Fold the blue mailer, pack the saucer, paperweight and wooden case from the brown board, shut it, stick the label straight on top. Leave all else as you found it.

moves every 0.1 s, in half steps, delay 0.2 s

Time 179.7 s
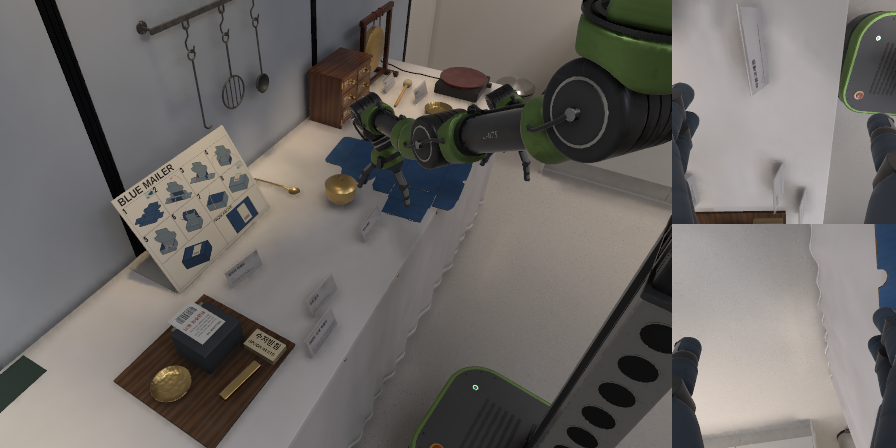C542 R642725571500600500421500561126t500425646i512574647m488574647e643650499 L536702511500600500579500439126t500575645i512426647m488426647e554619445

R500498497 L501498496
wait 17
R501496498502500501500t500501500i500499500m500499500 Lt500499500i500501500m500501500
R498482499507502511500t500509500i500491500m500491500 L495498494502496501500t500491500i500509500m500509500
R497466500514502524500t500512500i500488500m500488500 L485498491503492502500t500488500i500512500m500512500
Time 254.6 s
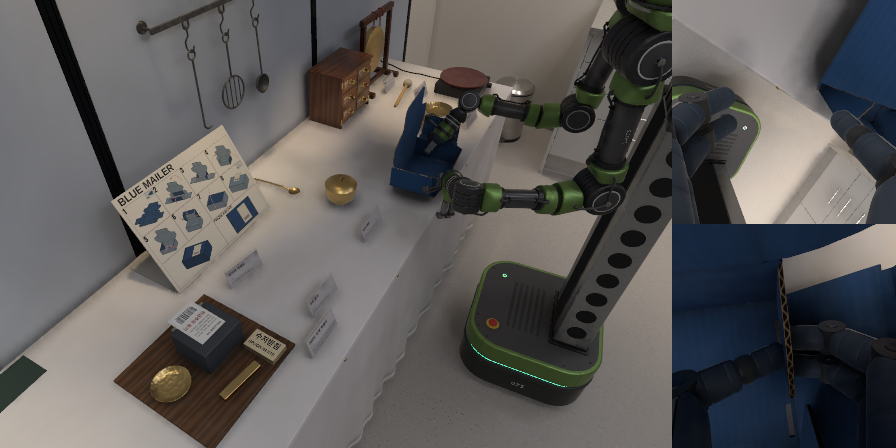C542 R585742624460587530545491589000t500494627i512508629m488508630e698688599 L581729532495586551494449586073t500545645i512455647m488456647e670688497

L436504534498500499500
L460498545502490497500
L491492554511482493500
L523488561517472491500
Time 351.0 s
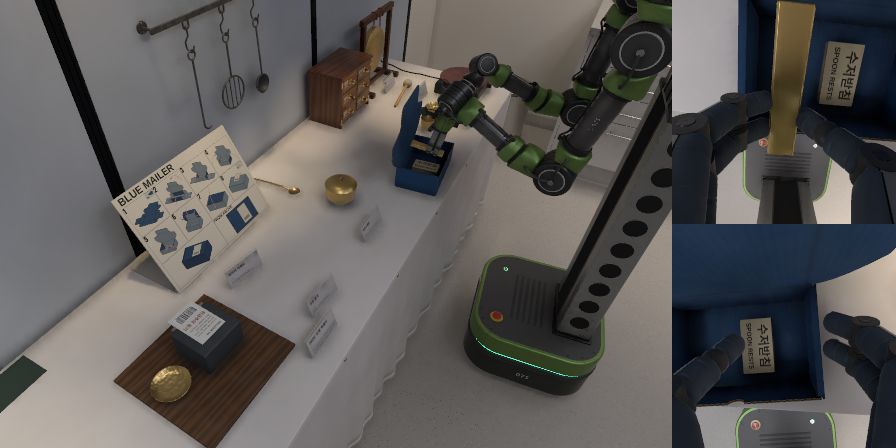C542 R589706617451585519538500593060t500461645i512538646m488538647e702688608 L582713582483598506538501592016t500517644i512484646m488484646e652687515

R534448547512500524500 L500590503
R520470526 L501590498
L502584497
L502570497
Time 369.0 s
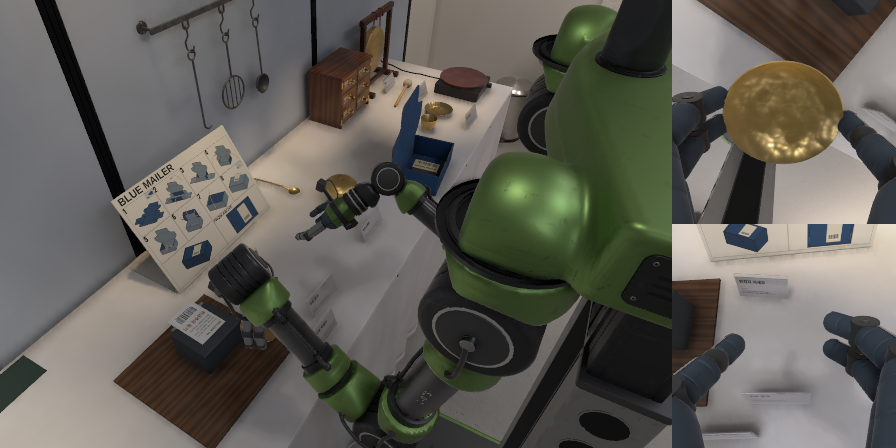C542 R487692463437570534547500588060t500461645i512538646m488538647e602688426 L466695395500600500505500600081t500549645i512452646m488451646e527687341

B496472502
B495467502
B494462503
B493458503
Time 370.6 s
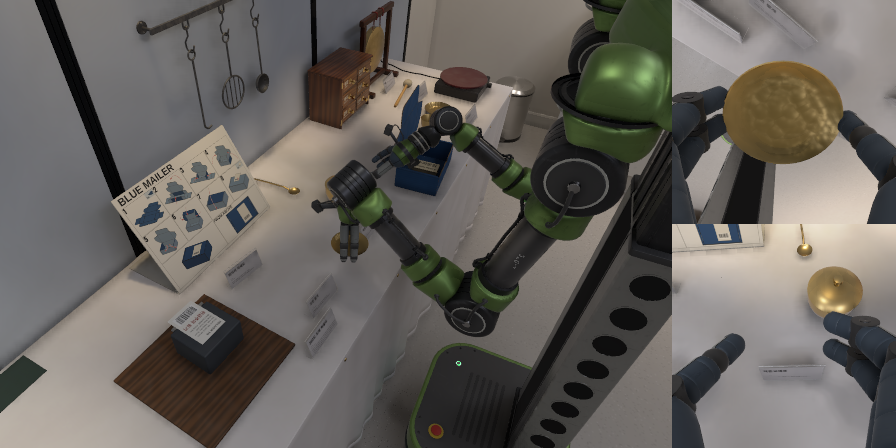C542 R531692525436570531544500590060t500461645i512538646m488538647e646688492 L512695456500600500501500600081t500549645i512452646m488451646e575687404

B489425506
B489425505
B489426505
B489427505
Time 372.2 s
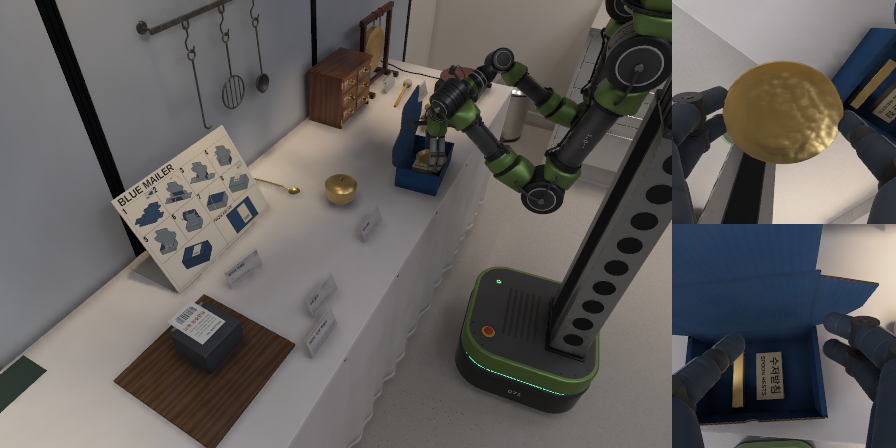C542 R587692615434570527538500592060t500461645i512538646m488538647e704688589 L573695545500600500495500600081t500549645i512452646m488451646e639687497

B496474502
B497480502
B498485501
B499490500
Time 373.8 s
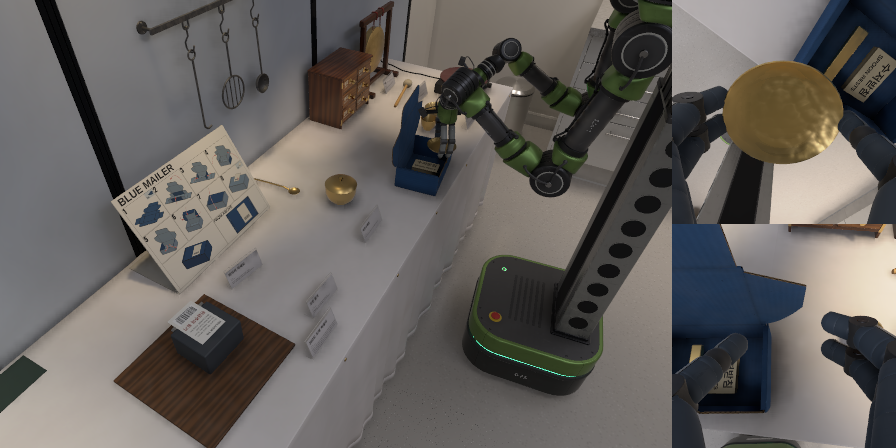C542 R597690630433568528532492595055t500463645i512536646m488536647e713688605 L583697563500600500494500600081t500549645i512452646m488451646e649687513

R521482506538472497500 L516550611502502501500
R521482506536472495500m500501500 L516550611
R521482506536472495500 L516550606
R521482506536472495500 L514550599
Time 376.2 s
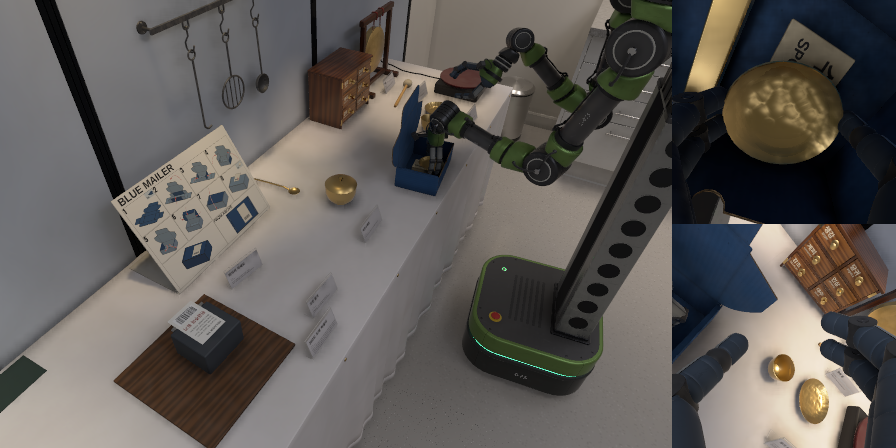C542 R606682634422553533487435575055t500463645i512536646m488536647e715688604 L587740601500600500496500600081t500549645i512452646m488451646e648685522

hold
L501500498
L501502498
hold
hold
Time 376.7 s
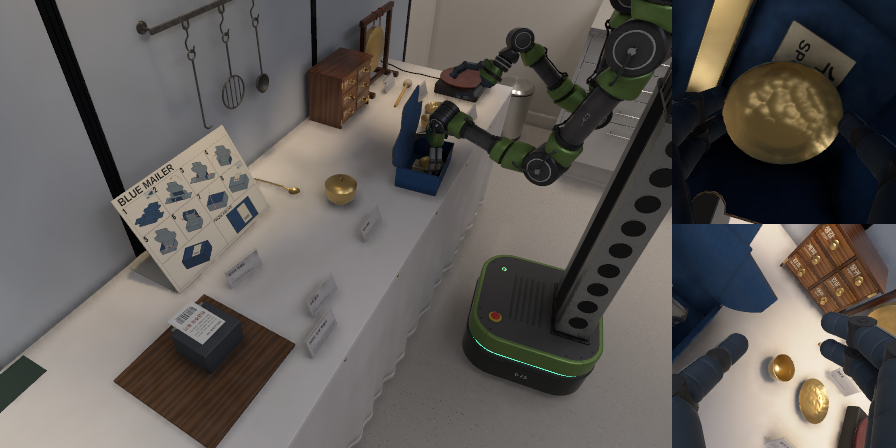C542 R606682634422553533487435575055t500463645i512536646m488536647e715688604 L586740601500600500496500600081t500549645i512452646m488451646e648685522

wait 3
L501500498
hold
hold
Lt500497500i500503500m500502500
Lt500501500i500500501m500500501
L501498498t500502500i500498500m500498500
L501496498t500503500i500497500m500497500
L503494500t500504500i500496500m500496500
L503494500t500507500i500493500m500494500
L501494498i500495500
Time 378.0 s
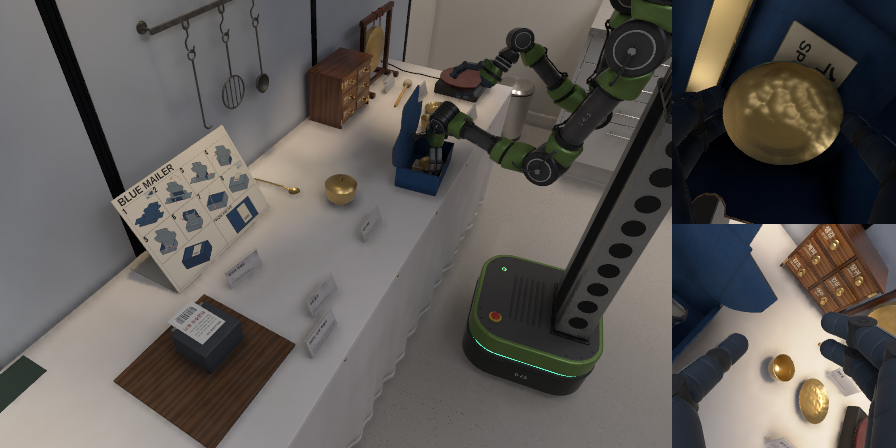C542 R606682634422553533487435575055t500463645i512536646m488536647e715688604 L587740601500600500496500600087t500552645i512449647m488448647e648685522

L501494498t500503500
hold
L501492498
L501482498
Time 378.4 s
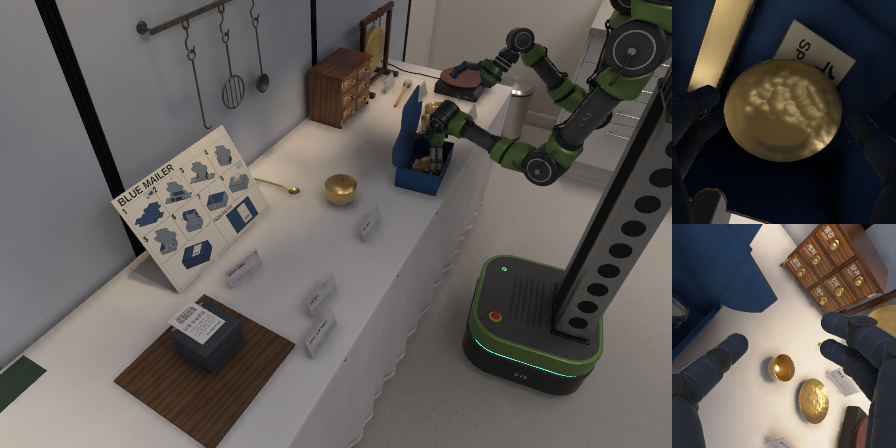C542 R606682634422553533487435575055t500463645i512536646m488536647e715688604 L587740601500600500496500600096t500557645i512444647m488444647e648685522

L501466498
L501436498
R501498496 L499412494
R493496487506498499500 L497400480502502507500
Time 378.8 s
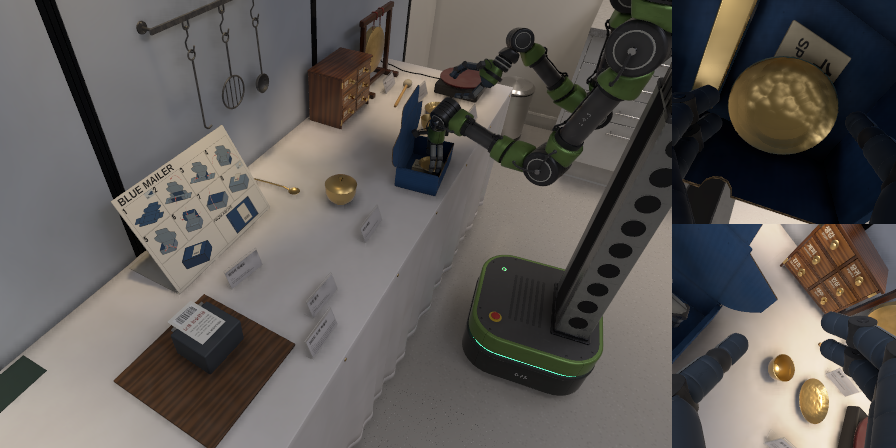C542 R606682634422553533487435575055t500463645i512536646m488536647e715688604 L587736601500600500496500600096t500557645i512444647m488444647e648685522

R482494471514494498500 L492406461506506515500
R466490449525488497500 L487418435509512527500
R454488432535482494500 L482428413512516537500
R446486420539480492500 L478434397514518544500
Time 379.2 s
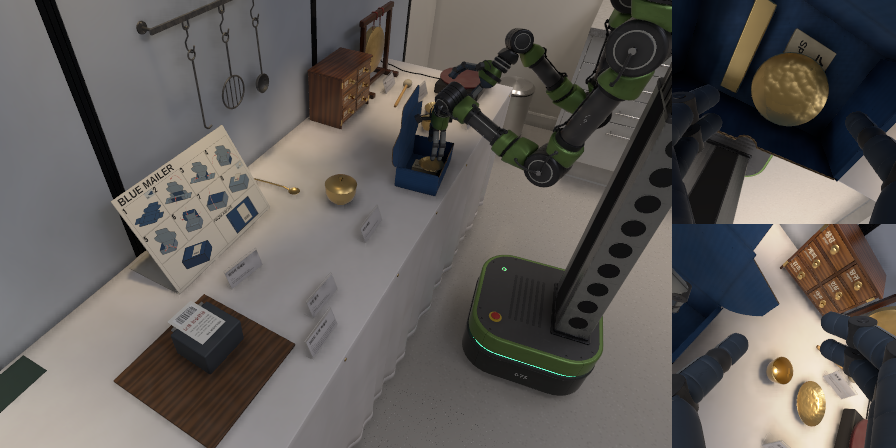C542 R604682632422552534486432572055t500463645i512536646m488536647e714688604 L586721597494600502498498600096t500557645i512444647m488444647e649685521

R441488416541478493500 L475438392515520547500
R441486416541478493500 L466444393515524547500
R441486416541478493500 L456450397513530545500
R442486418542478492500 L442456402513538543500
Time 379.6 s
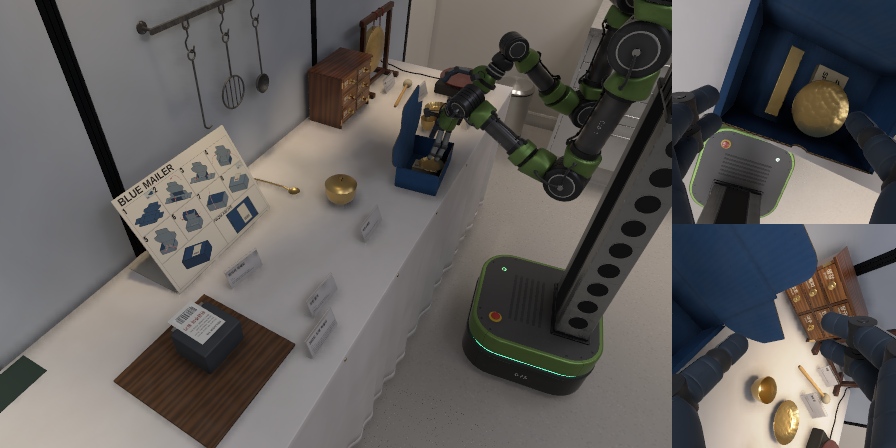C542 R595680619419547536476419553055t500463645i512536646m488536647e707689607 L581710581471595512511491599096t500557645i512444647m488444647e659688510

R441486419541478493500 L429462405511544541500
R441490429536480493500 L423466407509548540500
R439492448531484493500 L419468409509550540500
R432498477519490489500 L419468412509548540500
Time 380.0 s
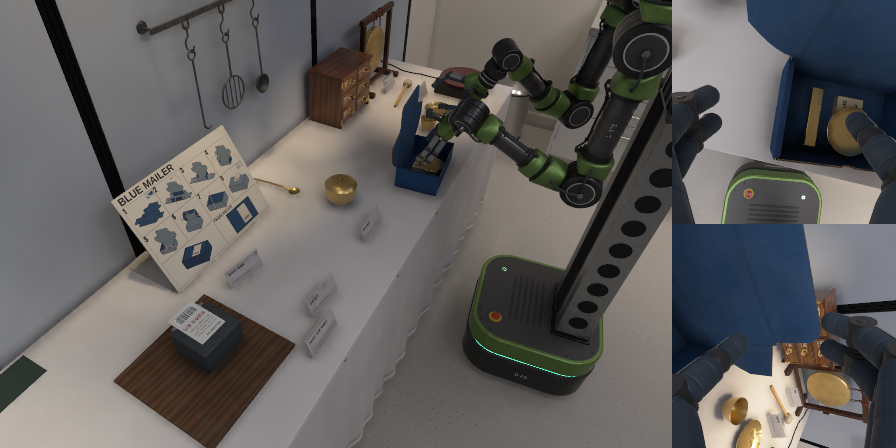C542 R585678605417542536467410528055t500463645i512536646m488536647e696688605 L571702565453584527534489593096t500557645i512444647m488444647e666689504

R425504505505494486500 L421470416509546537500
R424514522495498484500 L436476433507538531500
R432524529492498481500 L454482452504528524500
R449530524490500480500 L475488473
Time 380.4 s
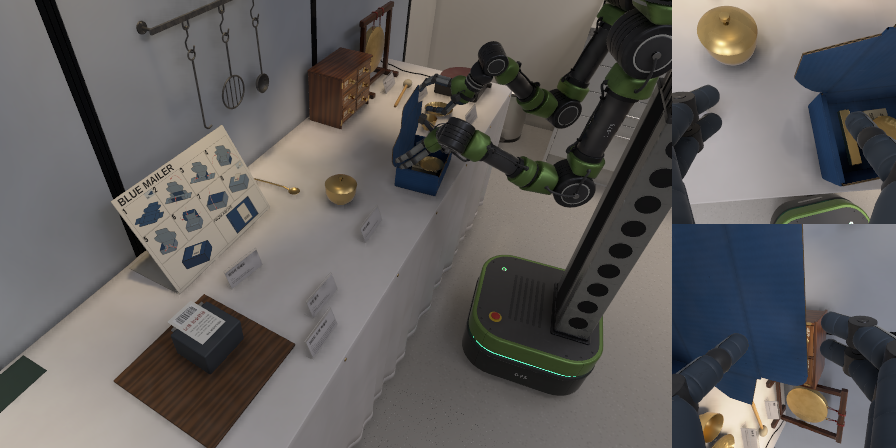C542 R573678601417543535460410517055t500463645i512536646m488536647e684686601 L557697550446571546560495579096t500557645i512444647m488444647e659688505

R467530517492500481500
R484522511
hold
R500504503498500499500
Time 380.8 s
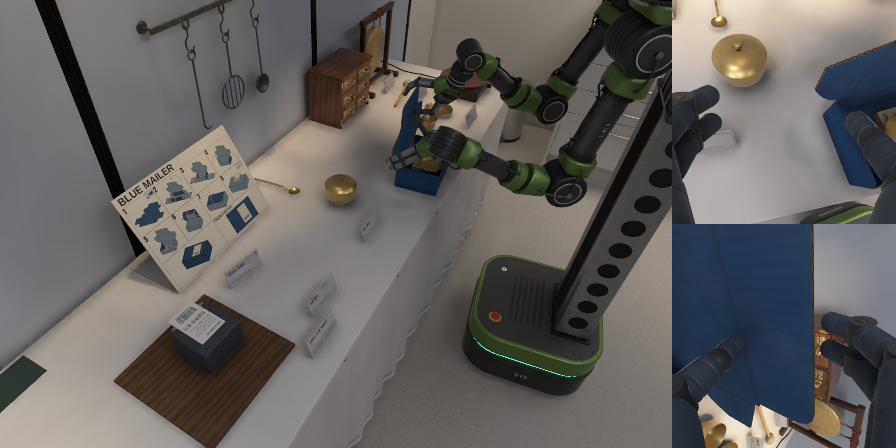C542 R564683605423555533450416521055t500463645i512536646m488536647e672682601 L553695546445566552568499573096t500557645i512444647m488444647e653688504

R502500501498500499500
hold
R503498500
hold
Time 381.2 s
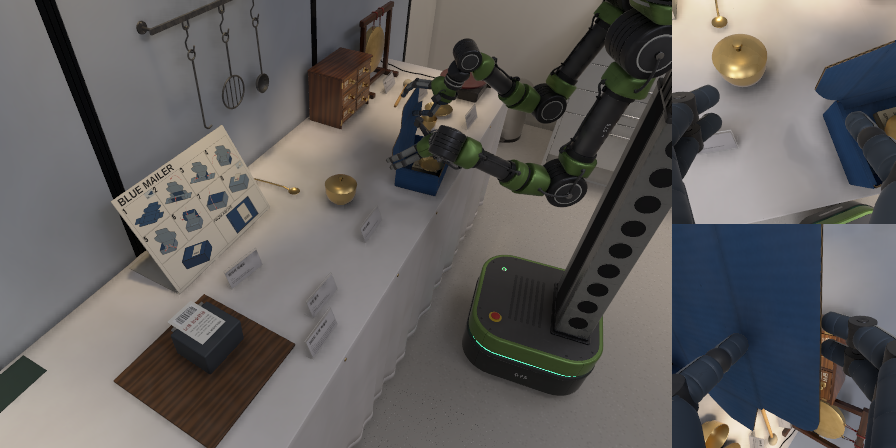C542 R563684605424556532449417522055t500463645i512536646m488536647e671681601 L553695546445566551568499574096t500557645i512444647m488444647e653688504

hold
hold
R504498501 L503498502
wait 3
R503510502
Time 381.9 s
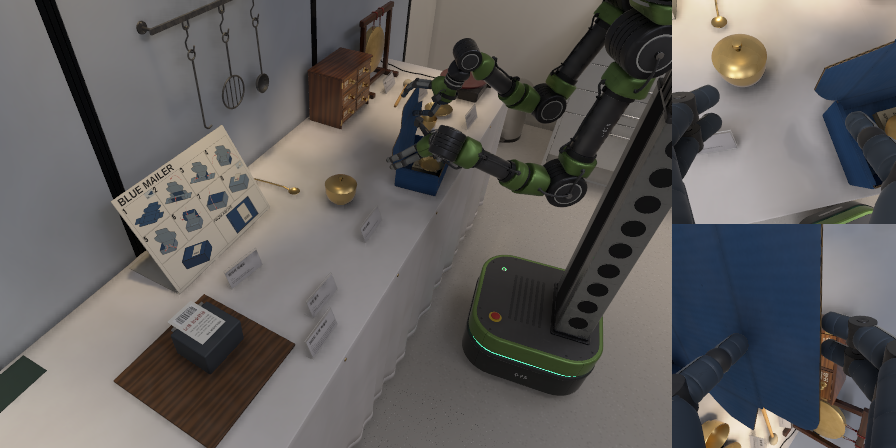C542 R564684605424556532448417522055t500463645i512536646m488536647e671681601 L553695546445566551568499574096t500557645i512444647m488444647e653688504

R504520501502500504500
R511524499510500523500
R516522495519500545500
R523518493526500561500
R526516492529500568500
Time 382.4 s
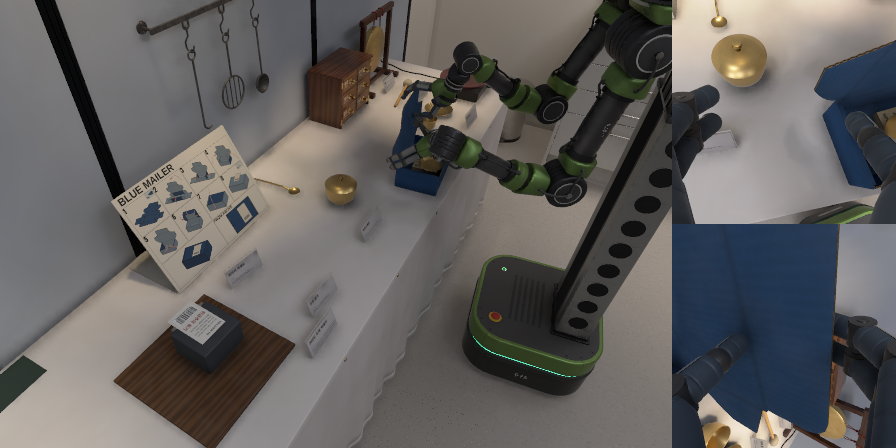C542 R564687605421550534454414520055t500463645i512536646m488536647e679684602 L553695546445566551568499574096t500557645i512444647m488444647e653688504

R527520491530500569500
R525532491530500569500i500499500 L502498501
R523548493530500566500t500499501
R521566493526498561500m500497500
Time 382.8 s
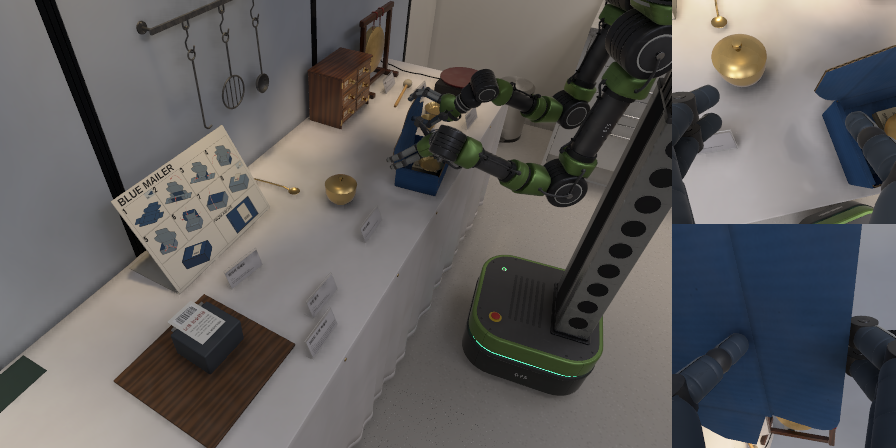C542 R567689604410517539484401507056t500464645i512537646m488537647e694688603 L553695546445566551568499574096t500557645i512444647m488444647e653688504

R515580494518496542500i500495500m500495500
R509586495510496520500t500505500i500495500m500495500
R501574498t500513497i500490499m500490499
R500558500498500499500t500520495i500485498m500485498
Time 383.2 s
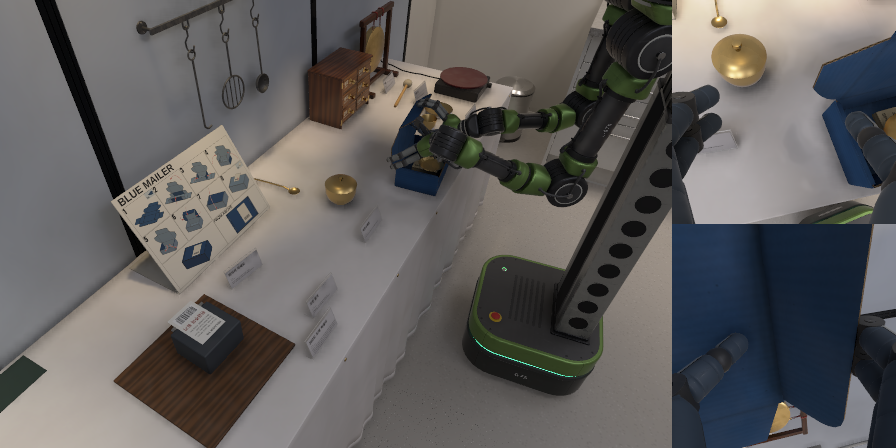C542 R570696603410480539519402492061t500463646i512541646m488541647e706689606 L553695546445566551568499574096t500557645i512444647m488444647e653688504

R506526499498500496500t500495500i500496500m500496500
R514492495496500492500t500488502i500499500m500499500
R525460491495500486500i500501501
R533442487493500482500
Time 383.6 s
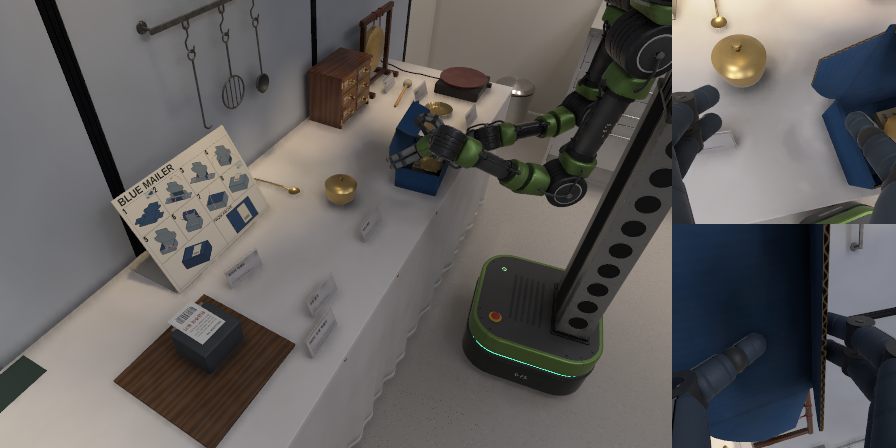C542 R571706602410478538521403492046t500472644i512535646m488535646e706689606 L553695546445566551568499574096t500557645i512444647m488444647e653688504

R529452489
R516472492496500492500
R507490498
hold
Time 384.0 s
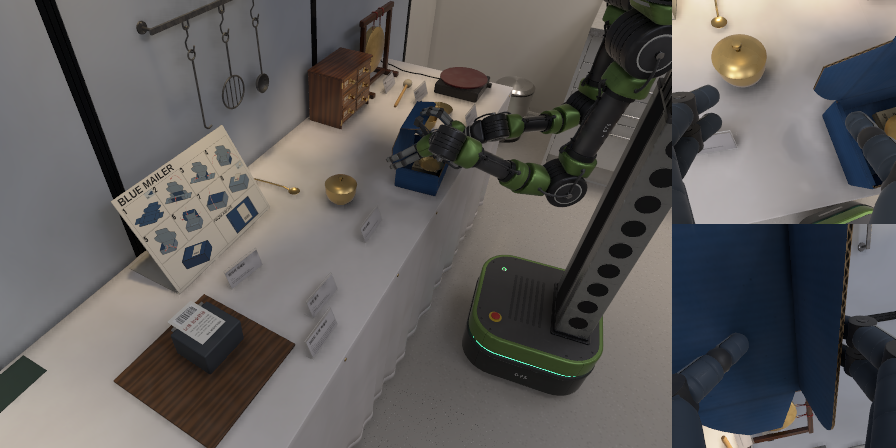C542 R575698600409486538513401495055t500463645i512536647m488536646e710689608 L553695546445566551568499574096t500557645i512444647m488444647e653688504

hold
Rm500498500
Ri500499499
hold
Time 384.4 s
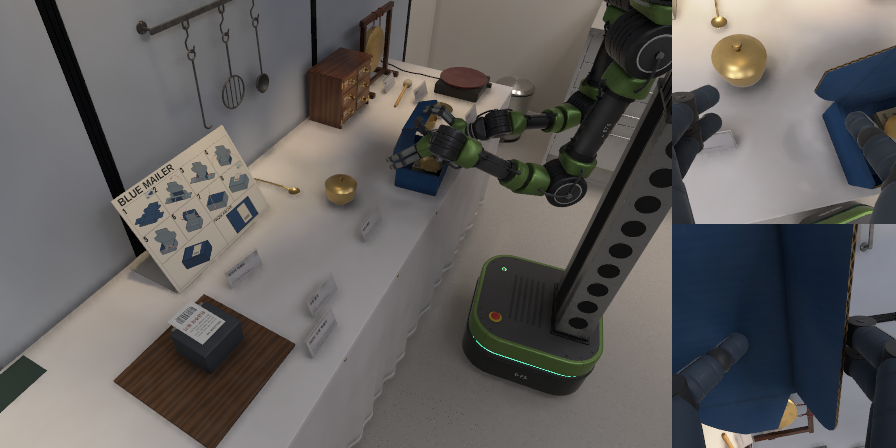C542 R575698600408487538512401495055t500463645i512535647m488536646e710689608 L553695546445566551568499574096t500557645i512444647m488444647e653688504

R502500501
hold
Ri500500501
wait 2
R534484489494502485500t500491500i500508499m500509500 Lt500491500i500508500m500508500
R567470479486502469500i500509499m500511500 Lt500498500i500501500m500501500
R597466479481500460500m500510500 Lt500494500i500504500m500504500
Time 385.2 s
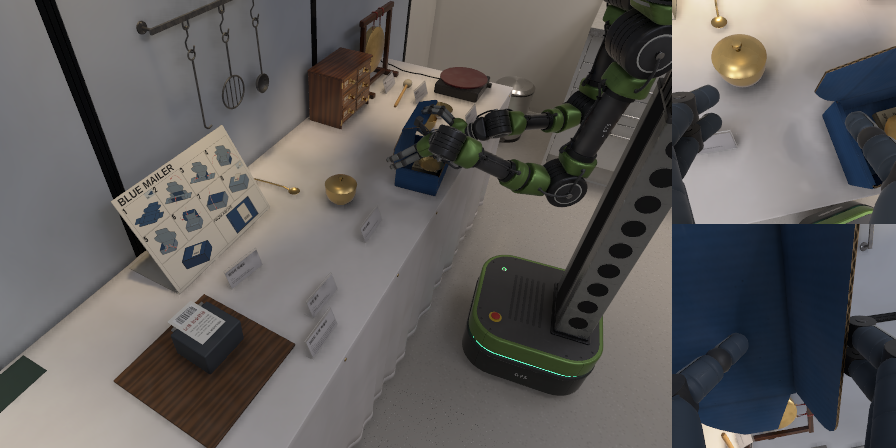C542 R576698600408489539510401496058t500461645i512537647m488537647e710689608 L553695546445566551568499574093t500555645i512446647m488445647e653688504

R606472491481498460500t500497500m500504500 Lt500495500i500505500m500505500
R593484511476500466500 Li500505500m500505500
R569490528470504474500m500499500 Lt500496500i500505500m500505500
R540496543457510484500 Li500501500m500501500
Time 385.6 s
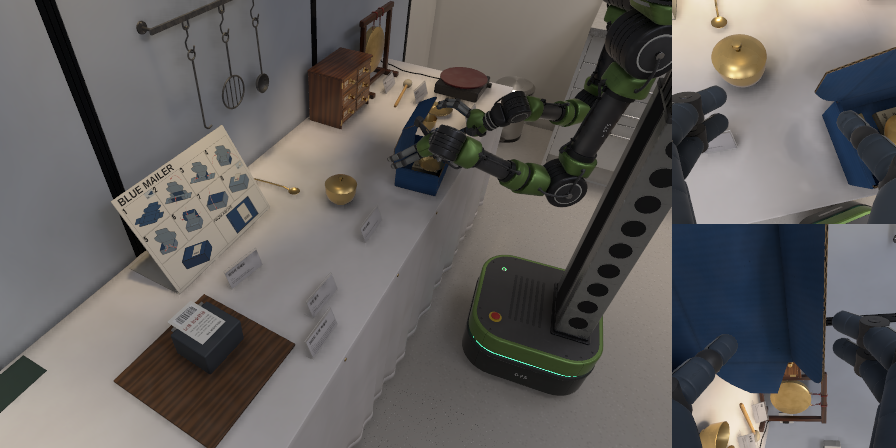C542 R590694598408511539490401505073t500455645i512544646m488546647e716688610 L553695546445566551568499574082t500549645i512450647m488450647e653688504

R518498552446514491500 Lt500494500i500504500m500504500
R505498559438518495500 Lt500498500i500501500m500501500
R497498563434520497500 Lt500495500i500504500m500504500
R494496564433520499500 Lt500502500i500501500m500501500
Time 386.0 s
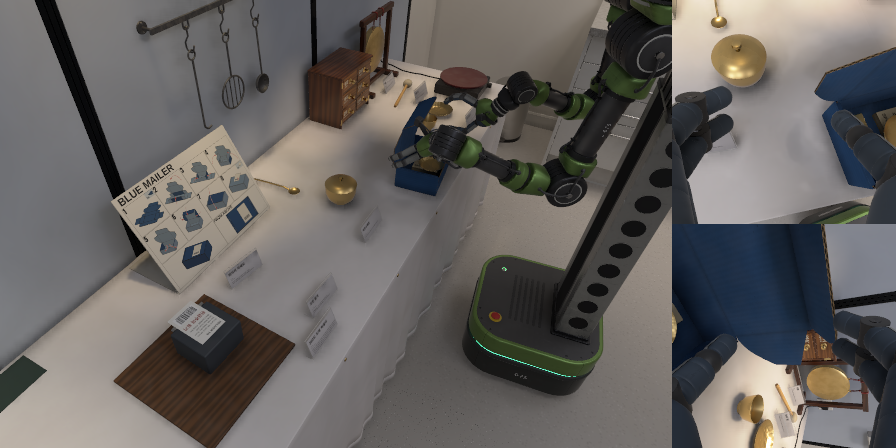C542 R597694605413530538481407531073t500454645i512544646m488545647e721688611 L553695546445566551568499574074t500545645i512454647m488454647e653688504

R493498565431520497500
R493498565433520499500
R493498565433520499500 L503498502
R493500565433520499500 L509498512
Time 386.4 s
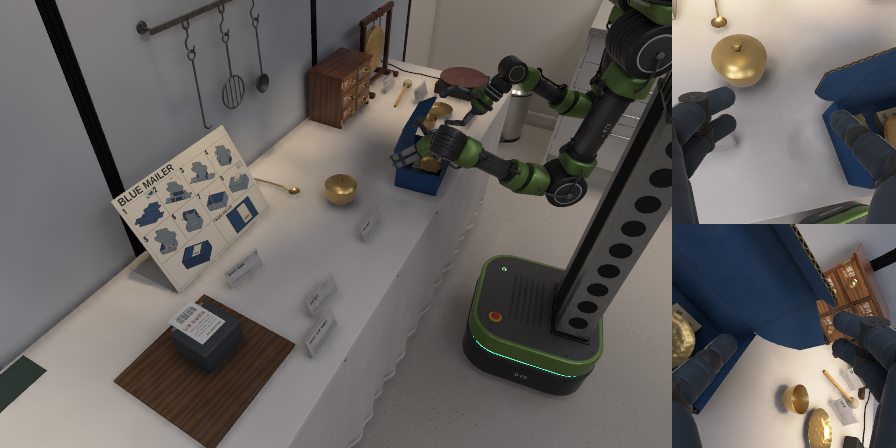C542 R595694616418546533485426566073t500454645i512545646m488545647e719688607 L553695546445566551568499574073t500545645i512456647m488455647e653688504

R493498565433520499500 L515498527
R493500565430520499500 L525500550
R493500565433520499500 L532502573
R489504560433520499500 L530508582502502501500
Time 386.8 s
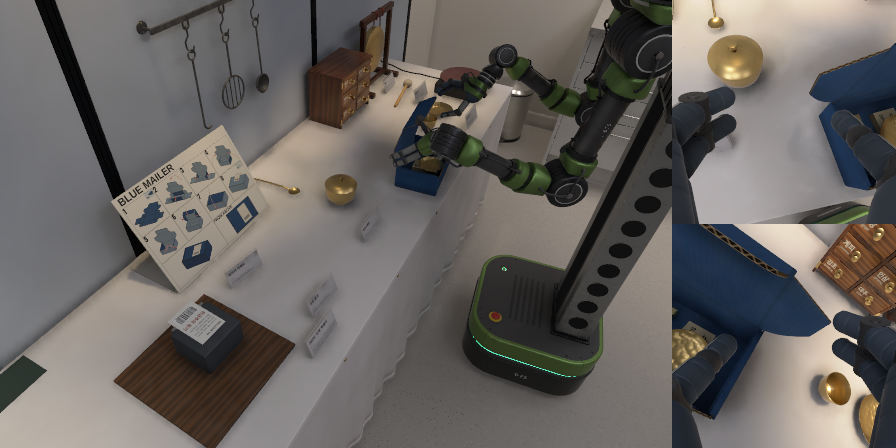C542 R594695626422558522493457590073t500454645i512545646m488545647e712689605 L554695549445566551568499574073t500546645i512456647m488455647e653688504

R482508552437518499500 L520514579
R469522540456512499500 L501526567
R455534526477506500500 L484538556
R446546511 L472544549500500500500
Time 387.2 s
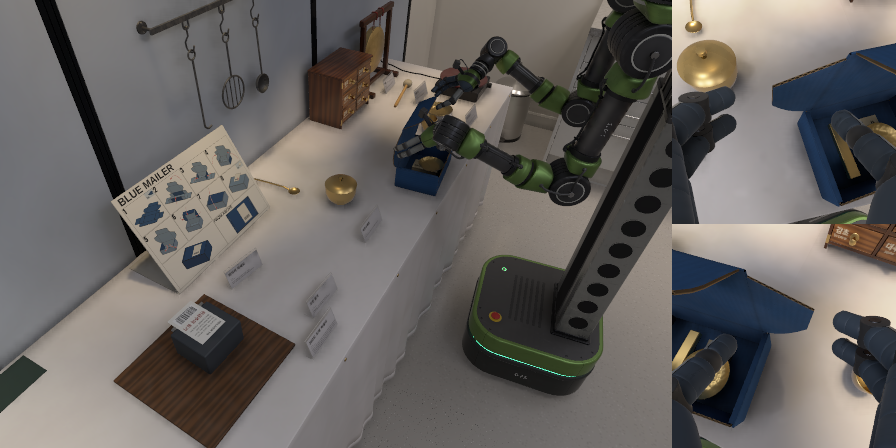C542 R591696636424565506504495600073t500454645i512545646m488545647e705689608 L558697562445566552568499573073t500546645i512456647m488455647e657688506

R443548502 L466546544
R448544498 L469538537
R460536497 L478530528
R476522499 L488518516
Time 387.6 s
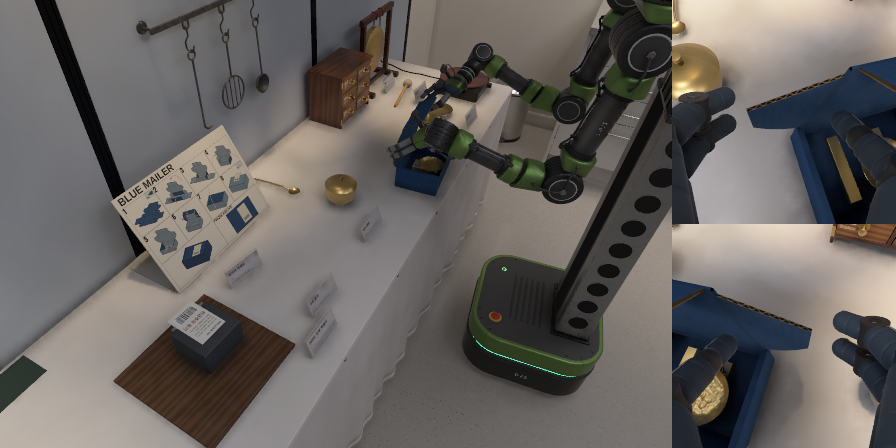C542 R582703638425566503505501600073t500454645i512545646m488545647e698688612 L553704570445566552568499573073t500546645i512456647m488455647e654688507

hold
hold
hold
hold
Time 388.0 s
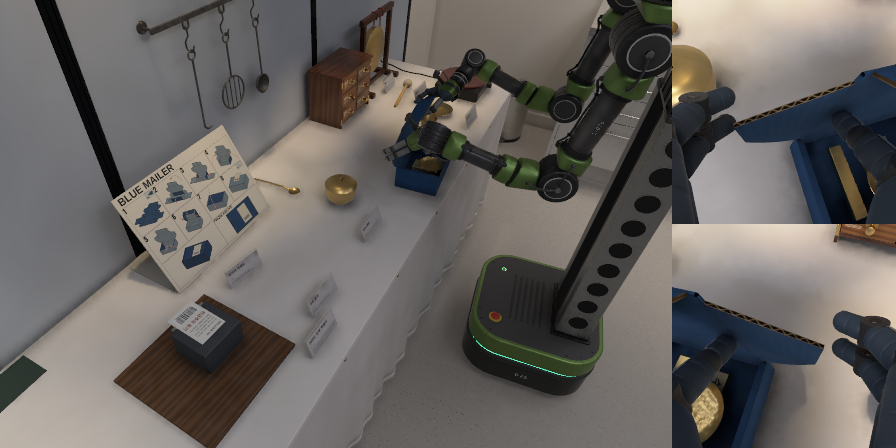C542 R578707638424565504505501600073t500454645i512545646m488545647e695688613 L550707573445566552568499573074t500546645i512456647m488455647e651687508

hold
R501498498 L500498500
hold
R500498497 L500498497
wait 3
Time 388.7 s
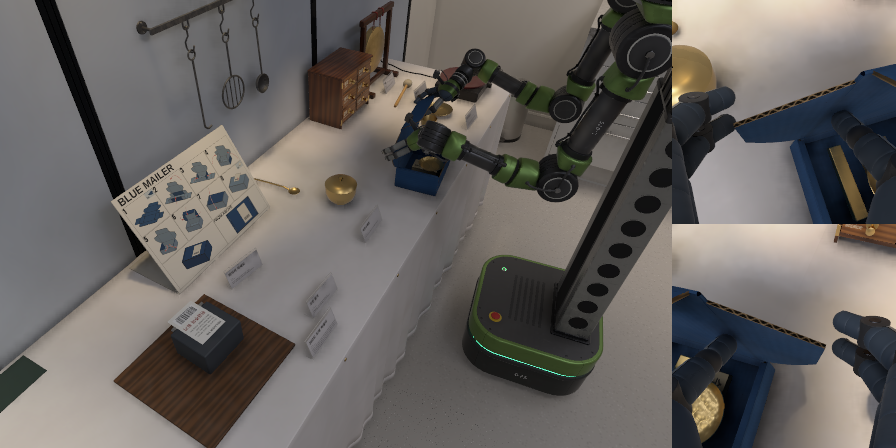C542 R578707638424565504505500600073t500454645i512545646m488545647e695688613 L550707573445566552568499573074t500546645i512456647m488455647e651687508

R500498497500498500500t500504500i500495500m500496500 L502498504500502500500t500496500i500504500m500504500
R496498495500496500500t500505500m500495500 L502498507500506500500t500495500i500505500m500505500
R496498492500494500500t500505500i500495500m500495500 L503500510t500495500i500505500m500505500
R497498490t500505500i500495500m500495500 L504500508t500495500i500505500m500505500
R503498490499506502500t500505500i500495500m500495500 L511498506500492503500t500495500i500505500m500505500
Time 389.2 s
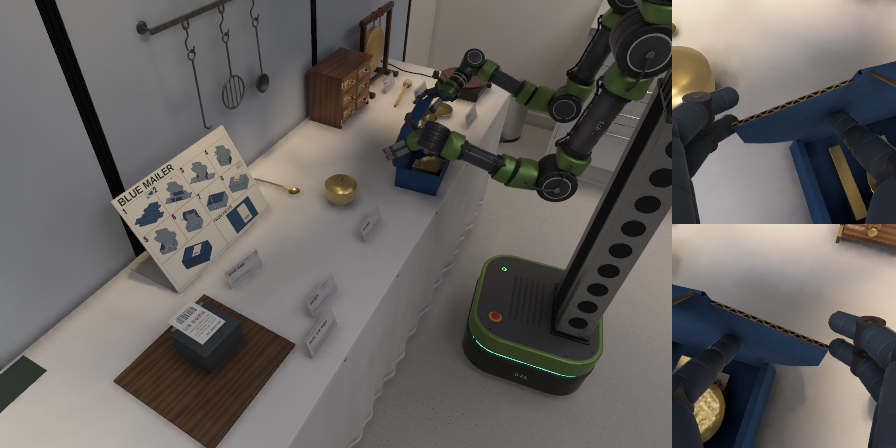C542 R577707637424565502503500600065t500459645i512540646m488541647e694688613 L550707574446566553570499572066t500542645i512460647m488459647e650687509

R507498488500520503500t500505500i500495500m500495500 L515498504502482504500t500495500i500505500m500505500
R511498486500528503500t500505500i500495500m500495500 L518498503502472504500t500495500i500505500m500505500
R511498483502532504500t500505500i500495500m500499500 L519498502502468504500t500495500i500505500m500500499
R509500482501532506500t500505500i500495500 L519498505502468504500t500495500i500505500m500499500
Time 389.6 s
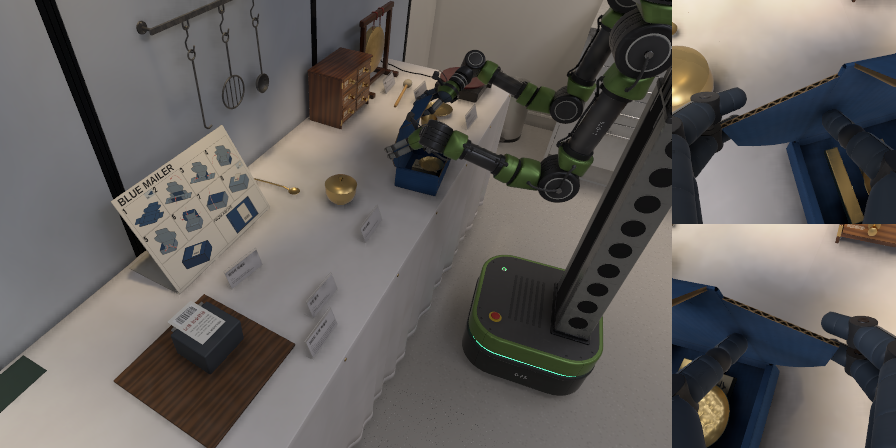C542 R577707635424565508511500599055t500464645i512535646m488537647e698688611 L552707575442565549564500577056t500537645i512465647m488463647e654688508

R507500481501532506500t500505500i500496501 L518500506502468504500t500495500i500505500
R506500482501534506500t500505500i500496501m500499500 L517500508504466505500t500495500i500505500
R506500482502534507500t500505500i500499500m500500499 L517500508504464505500t500495500i500501500m500501500
R506502482502536507500t500505500i500500499 L517500508504464508500t500495500
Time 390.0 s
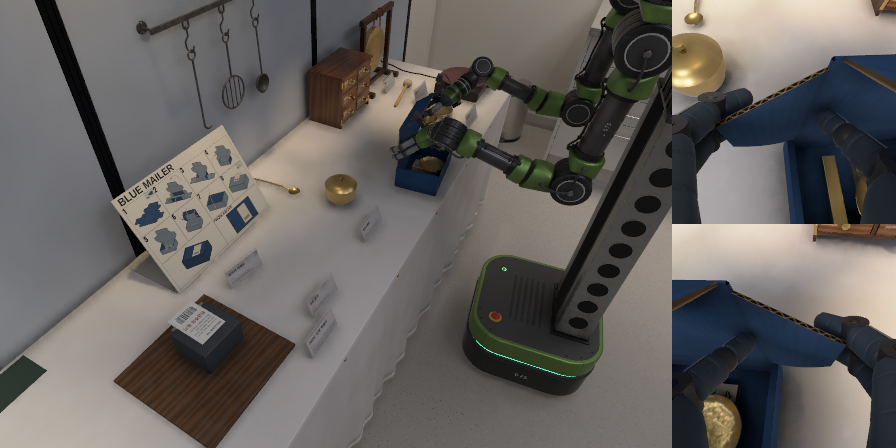C542 R579707633426563523529500596049t500470646i512531647m488541647e705689608 L554707575432563538549500587052t500533646i512468647m488460647e662689506

R505502481504536508500t500505500 L515502509504464508500t500495500
R503502482505536506500t500505500m500499500 L514502511504464508500t500495500i500501500m500501500
R503500482505536506500t500505500i500500501m500499500 L513502510502464507500t500495500i500501500
R503500482505530506500t500505500i500500501 L513502510502470507500t500495500i500501500
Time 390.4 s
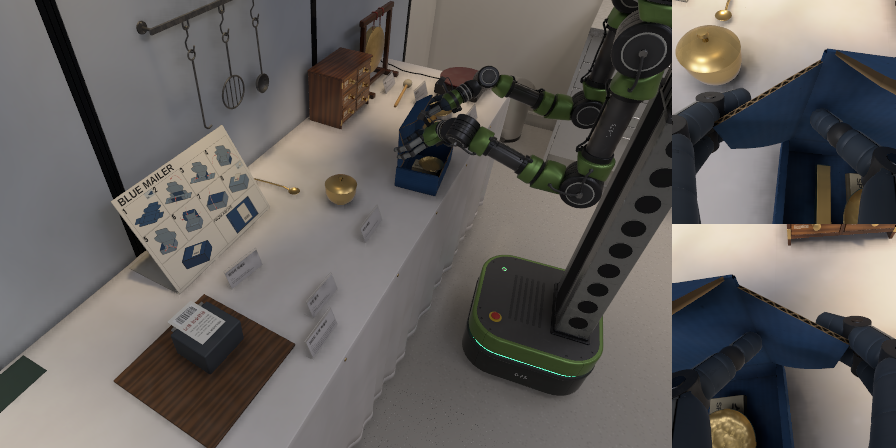C542 R579707631429560537546500589045t500475646i512532646m488542646e709689606 L556707576424560526532500595048t500529646i512467647m488459647e667689504

R505500481504522508500t500505500 L514502508501476508500t500495500i500501500
R506500482504518505500t500505500i500499500m500499501 L517502508501482508500t500495500i500501500
R506500482504514505500t500505500 L517502508502486507500t500495500i500501500
R505500484502508504500t500505500m500499500 L515500507t500495500i500501500m500501500
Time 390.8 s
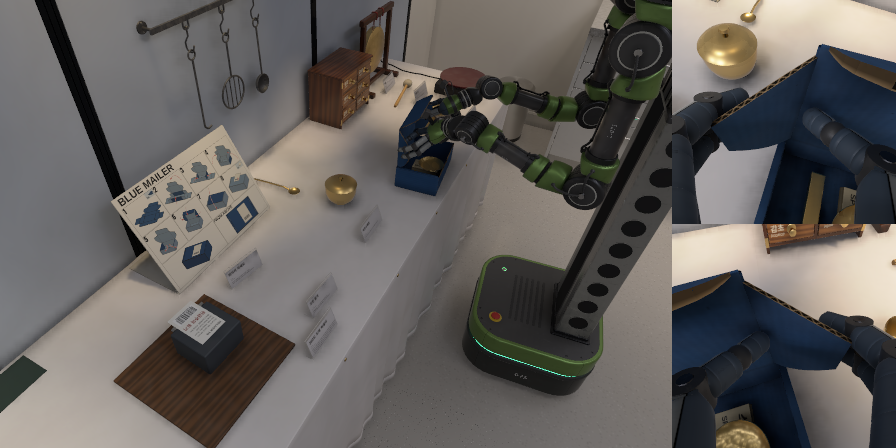C542 R580707629434556551561499579040t500482646i512535647m488544646e712689606 L558707577418556512515501599043t500522646i512465647m488459647e669689502

R505500486500500503500t500505500i500499499m500499500 L514500505502500501500t500495500
R504500488500494500500t500505500m500500499 L512500504500506500500t500495500i500501500
R504498488500490500500t500505500m500499500 L513500503500510500500t500495500
R504498488500490500500t500505500i500499500m500499500 L513500503500510500500t500495500i500501500
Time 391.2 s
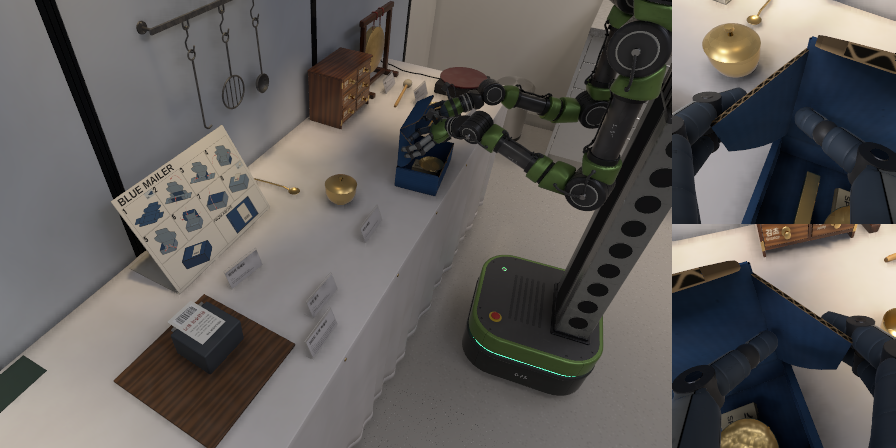C542 R581707627435554553563500578035t500487646i512535647m488544647e714688606 L560707578417554510512500599037t500517646i512465647m488459647e670689501

R504498488500490500500t500505500i500499500m500499500 L512500504500510500500t500495500
R503500487t500504498i500496500m500495500 L511500506t500495500
R501502486t500512493i500488498m500487499 L511502509t500495500
R500502487t500518488i500480496m500480498 Lt500496499i500504500m500503500
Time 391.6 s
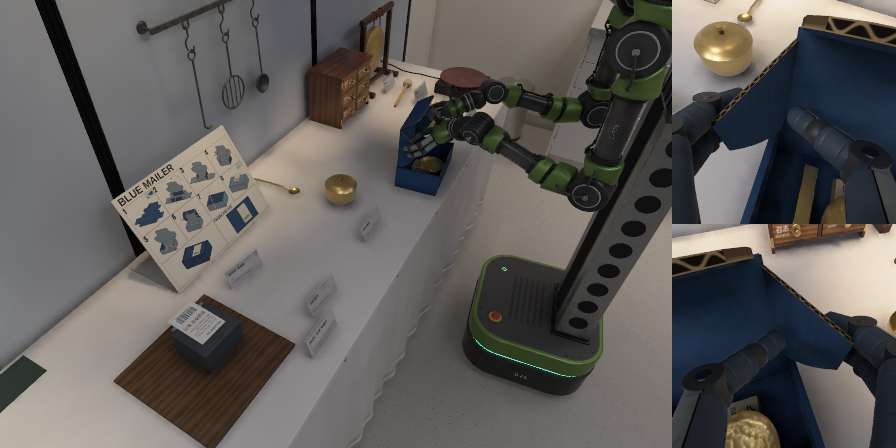C542 R581707625432554549558500581030t500493646i512536647m488545646e715688606 L562707579417554515518500598031t500510646i512465647m488459647e672688500

Rt500517489i500481496m500480498 Lt500489494i500511498m500511499
Rt500513493i500484496m500483497 L502500501t500482488i500519496m500519497
Rt500508498i500487497m500488497 Lt500482488i500519495m500520496
Rt500508498i500487496m500489497 Lt500486492i500517495m500518496
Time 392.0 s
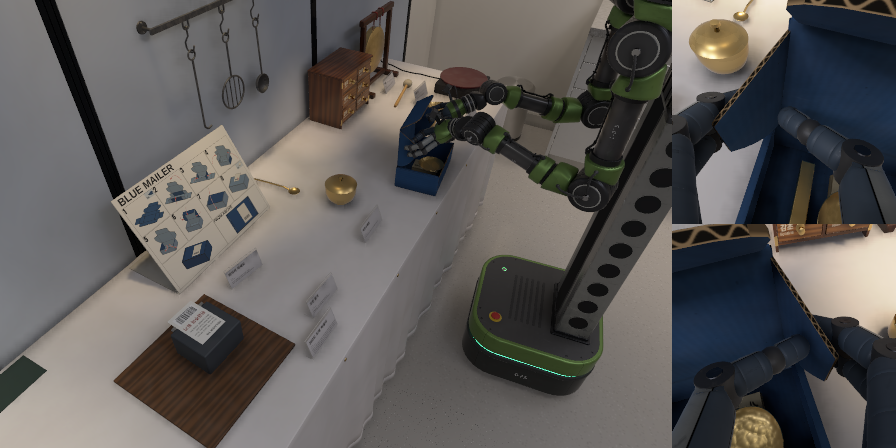C542 R581708623432554549558500582000t500510635i512522644m488528645e715688606 L563708580418555516519500598017t500501642i512471646m488464646e672688500

Rt500509497i500486496m500488497 Lt500492498i500513497m500512498
R500502497t500509496i500484495m500486497 L502496504m500511498
R494502488499500502500t500509495i500483494m500485496 L506498515500500503500t500492497i500514496m500513497
R490504477500500503500i500482494 L511500529502500504500t500491495i500515495m500515496
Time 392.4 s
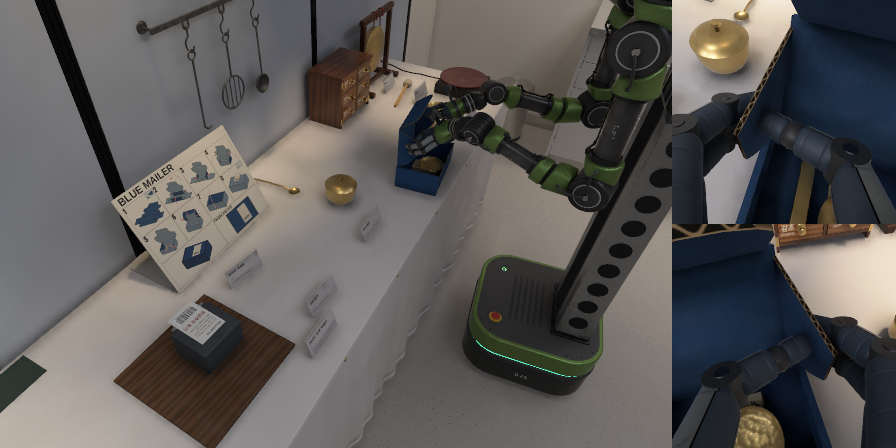C542 R581707623431554549558500582000t500512637i512522645m488528646e715688606 L563708580418555516519500598000t500490637i512479645m488474645e672688500

R489508469502500507500 L516504532504502508500t500490495i500517495
R494512465505498514500 L521510529507502513500t500490494i500518494
R507520468510496523500 L527518514512504524500t500489493i500520493
R521526473511494531500t500510493i500478492m500488497 L534524501514508531500m500513496
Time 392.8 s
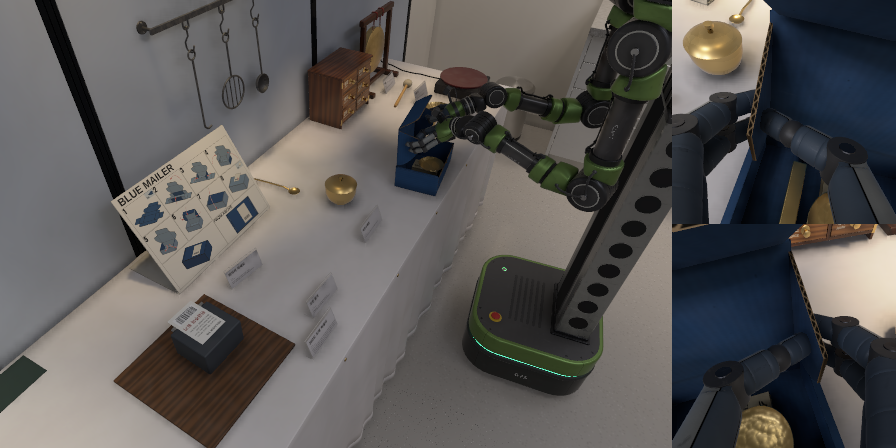C542 R580707619430551549558500582000t500512638i512525646m488526645e715688607 L565708584415551516519500598000t500490639i512476646m488475645e671688499

R529530479514490534500 L536528493516510532500
R529530485513490533500 L533528490514510531500
R525530491513488525500 L525528487508512526500t500487491i500524492m500512497
R519526495513484515500 L519524489503516520500
